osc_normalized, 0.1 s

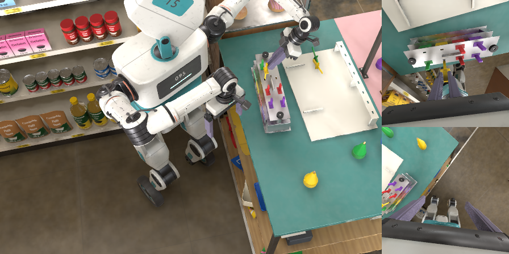R 373 14 367, 0 0 -100, 0 -100 0, 128. L 222 419 209, -28 -41 -87, 82 -57 0, 15. Base. Camera 964 -540 1728, -42 29 -86, 64 76 -6

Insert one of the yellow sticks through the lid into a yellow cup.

[0.000, 0.000, 0.000, 0.000, 0.000, 0.000, -1.00, 0.000, 0.000, -0.025, 0.000, -0.001, 0.014, 0.85, 0.000, 0.000, 0.000]
